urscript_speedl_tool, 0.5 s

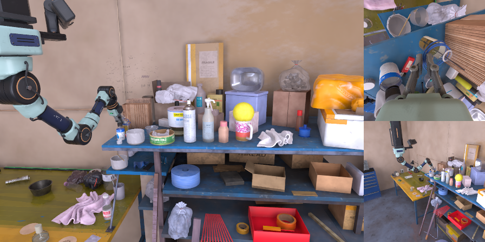R -386 353 1433, 14 87 48, 24 -50 83, 9. Base. Camera 1703, -1 24 97, 100 4 0

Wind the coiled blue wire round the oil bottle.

speedl(in_tool([-0.001, 0.000, -0.026, 0.00, 0.00, 0.00]), a=5)
rq_move(217)
set_base([0.000, 0.000, 0.000])
